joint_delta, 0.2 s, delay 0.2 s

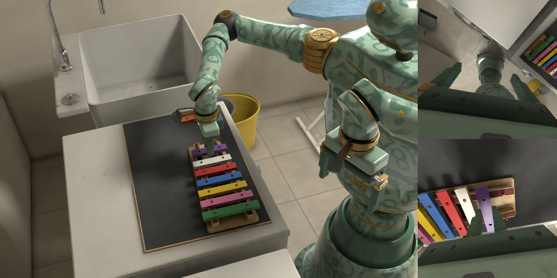R joints 93 80 -94 122 -126 98 37, 388 -370 62, 0 1 -100, -40 -92 -1, 22. L joints 138 34 -100 105 163 -116 108, 416 133 328, 0 0 -100, 0 -100 0, 110. Torso joints 299. Base. Camera 996 492 1056, -43 -61 -67, -78 62 -6

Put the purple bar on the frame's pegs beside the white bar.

R489498497497497485506478 B500500500
